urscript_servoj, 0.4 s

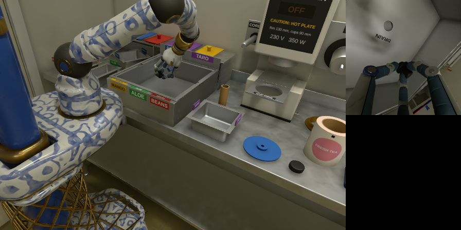R joints 68 55 65 106 -21 55 -89, 476 -38 960, -2 53 -85, 1 85 53, 19, tips 0 -20 146, 15 8 147, -13 7 147. Torso joints 575. Base. Camera -368 -646 1425, 70 44 -56, 56 -83 5
servoj([1.1812, 0.9612, 1.1312, 1.8513, -0.3615, 0.9560, -1.5523])
rq_move(221)
set_thumb([0.000, -0.020, 0.146])
set_index([0.015, 0.008, 0.147])
set_middle([-0.013, 0.007, 0.147])
set_torso([0.575])
set_base([0.000, 0.000, 0.0000])

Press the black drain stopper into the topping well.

servoj([1.1652, 1.0302, 1.0843, 1.8339, -0.4128, 0.9192, -1.5832])
rq_move(248)
set_thumb([0.000, -0.010, 0.143])
set_index([0.002, 0.001, 0.140])
set_middle([0.000, 0.000, 0.140])
set_base([0.000, 0.000, -0.0002])
